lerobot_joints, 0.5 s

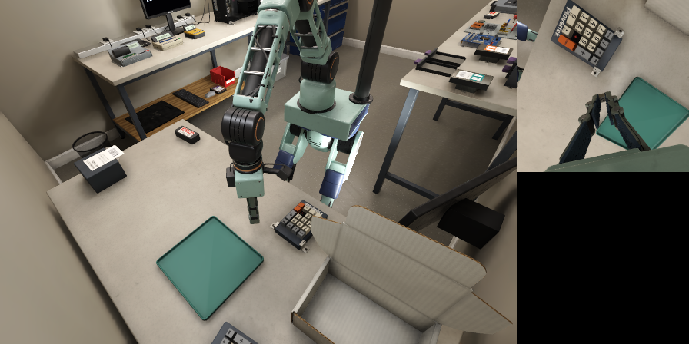R joints -4 37 9 87 -7 57 66, 576 97 73, 1 0 -100, 77 64 0, 13. Torso joints 323. Base. Camera 888 382 642, -55 -45 -70, -58 81 -7
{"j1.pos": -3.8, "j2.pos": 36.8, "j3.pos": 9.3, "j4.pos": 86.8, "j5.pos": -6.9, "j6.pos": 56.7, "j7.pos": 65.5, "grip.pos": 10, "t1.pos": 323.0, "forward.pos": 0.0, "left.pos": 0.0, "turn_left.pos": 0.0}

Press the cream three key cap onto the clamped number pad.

{"j1.pos": 4.5, "j2.pos": 30.9, "j3.pos": 23.8, "j4.pos": 98.5, "j5.pos": -15.3, "j6.pos": 54.0, "j7.pos": 11.4, "grip.pos": 5, "t1.pos": 322.9, "forward.pos": 0.1, "left.pos": 0.1, "turn_left.pos": 0.0}
